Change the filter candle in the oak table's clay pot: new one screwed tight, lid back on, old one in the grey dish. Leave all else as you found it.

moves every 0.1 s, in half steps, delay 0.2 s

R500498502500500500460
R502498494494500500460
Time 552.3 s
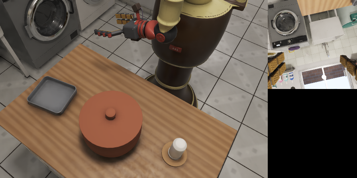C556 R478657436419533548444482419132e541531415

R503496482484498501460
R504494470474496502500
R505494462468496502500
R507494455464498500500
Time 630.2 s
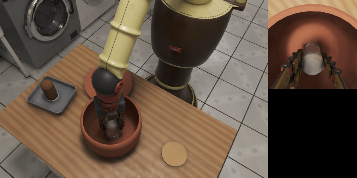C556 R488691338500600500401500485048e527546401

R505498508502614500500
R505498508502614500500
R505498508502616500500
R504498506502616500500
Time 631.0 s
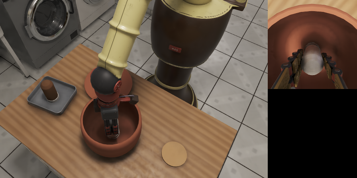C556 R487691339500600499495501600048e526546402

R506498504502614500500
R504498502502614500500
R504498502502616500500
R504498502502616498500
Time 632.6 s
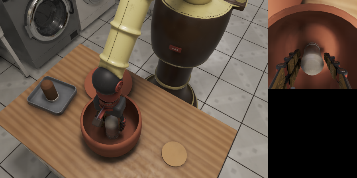C556 R488692339500600500594500465062e527546402

R502498502500390498500
R500498502498390500500
R500496502498390500500
R500494502500390500500
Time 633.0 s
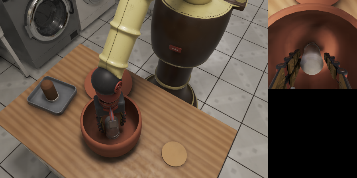C556 R488692339500600500594500534062e527547402

R502496502500390498500
R502498502500390498500
R500498502500392500500
R500496502500392500500
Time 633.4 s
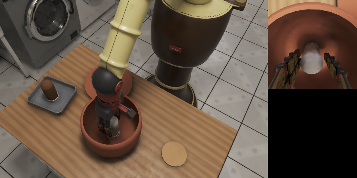C556 R488691339500600500541500591062e527547402

R500496502500390500500
R500496502498390498500
R500496502498390498500
R500496502500390500500
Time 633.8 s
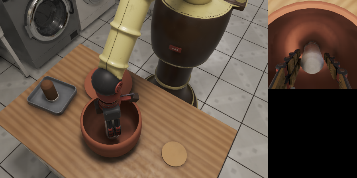C556 R488691339500600501464499593062e527547401

R500498502500390500500
R500498502500392500500
R500496502500392500500
R500496502498390500500
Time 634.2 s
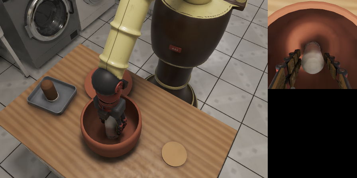C556 R488692339500600501408500539062e527547401

R500496504498398498500
R500496504500436500500
R500496502500476500500
R502498500500496500500
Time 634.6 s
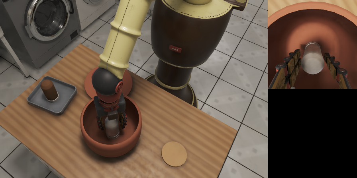C556 R488692339500600500407500463062e527547402

R502498502500500500460
R502496502500500500460
R500496502500500500460
hold
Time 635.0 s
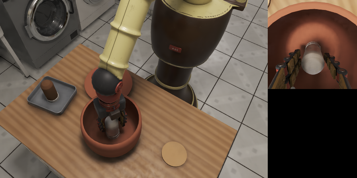C556 R488692339500600500412500453062e527547401

hold
R500496502500500500460
R500496504500500500460
R502496504500500500490
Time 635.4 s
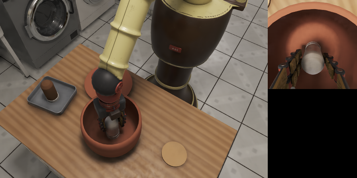C556 R488692339500600501412500453052e527547401

R502496504500500500490
R502496504500500500490
hold
hold
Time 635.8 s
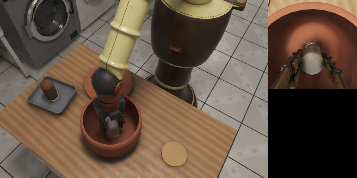C556 R487692339500600501412500453048e527547401

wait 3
R502496504500542500500
R502498504500584500500
R502498504500604500500
R502498504500604500500
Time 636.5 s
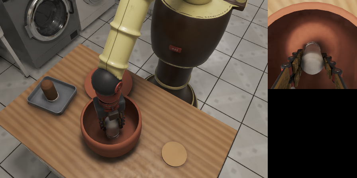C556 R487692339500600500404500471048e527547402

R502498504500604502500
R502498504500600502500
R502498504502586502500
R502498504502570502500
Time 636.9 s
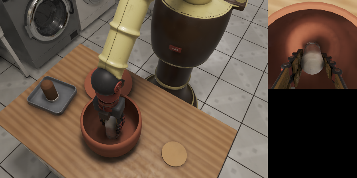C556 R487692339501600500410500543048e527547402

R502498504502562502500
R502498504502556502500
R502498502502540500500
R500498502500520500500
